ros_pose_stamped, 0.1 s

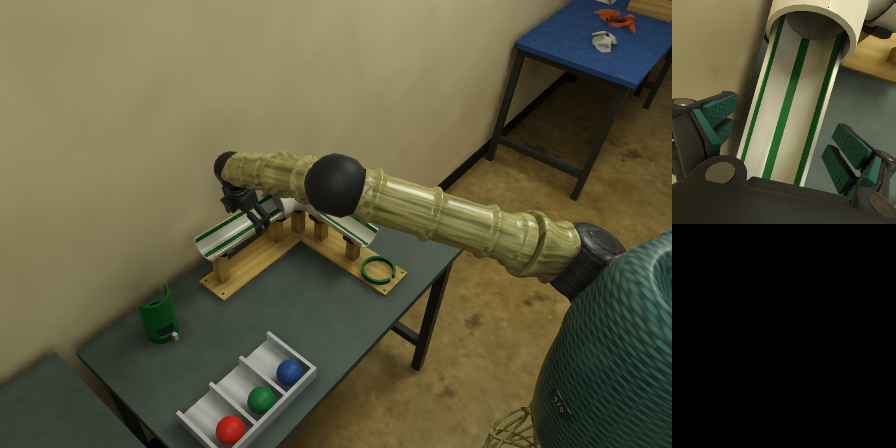R 706 -783 185, -14 -21 -97, -63 77 -8, 112. Base. Camera 733 379 1262, -17 -70 -69, -98 20 5
pose: {position: {x: 0.7062, y: -0.7828, z: 0.1851}, orientation: {x: 0.328, y: -0.936, z: 0.078, w: 0.104}}
gripper: {position: 0.1118}
base: {forward: 0.0000, left: 0.0000, turn_left: 0.000}

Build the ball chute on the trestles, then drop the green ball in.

pose: {position: {x: 0.7087, y: -0.7788, z: 0.2201}, orientation: {x: 0.328, y: -0.936, z: 0.078, w: 0.104}}
